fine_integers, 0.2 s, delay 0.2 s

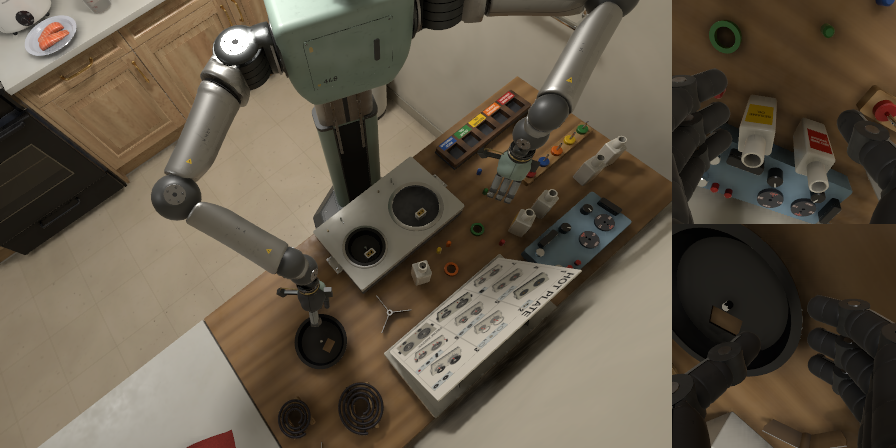R 565 -271 67, 27 -6 -96, -93 24 -28, 32, tips 0 -25 145, 23 24 147, 0 24 147, -23 24 147. L 393 344 185, 0 0 -100, -75 66 0, 73, tips 0 46 145, 23 -45 147, 0 -45 147, -23 -45 147. Base. Camera 826 -130 1204, -41 -1 -91, 26 96 -13
56549,-27070,6665,-18083,23278,-3238,3157,0,-2541,14491,2303,2419,14686,0,2386,14680,-2303,2389,14705,39312,34364,18487,-12887,28650,25,7341,0,4637,14510,2303,-4484,14655,0,-4475,14652,-2303,-4483,14655,0,0,0

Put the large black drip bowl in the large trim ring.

56782,-27093,5359,-17957,23395,-3266,3165,0,-2550,14483,2303,2439,14694,0,2377,14686,-2303,2417,14713,39308,34350,18494,-12886,28650,22,7428,0,4657,14460,2303,-4491,14675,0,-4512,14653,-2303,-4490,14676,-17,11,2
